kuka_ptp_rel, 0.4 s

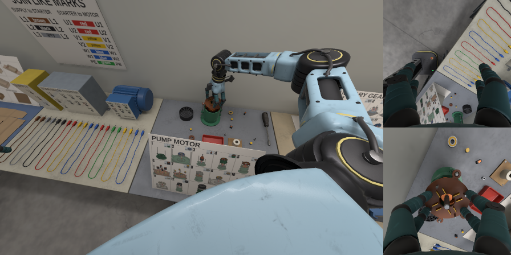R joints 90 56 -108 80 -87 72 25, 523 -362 164, -1 0 -100, -100 2 1, 60, tips 19 -34 131, 19 42 133, -19 34 131, -19 -42 132. L joints 135 83 -121 113 -80 100 29, 399 383 354, 0 0 -100, 100 0 0, 112, tips 19 66 131, 19 -66 131, -19 -66 131, -19 66 131. Torso joints 850. Base. Head -26 57. Camera 117 -30 687, 48 -23 -84, -43 -90 0

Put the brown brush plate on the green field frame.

R: PTP_REL {A1 -2.48, A2 -1.25, A3 -0.35, A4 -1.87, A5 -0.34, A6 -2.51, A7 -0.40}
R: GRIP(45.0)
L: PTP_REL {A1 -0.03, A2 -0.07, A3 -0.02, A4 -0.08, A5 0.02, A6 -0.04, A7 -0.02}
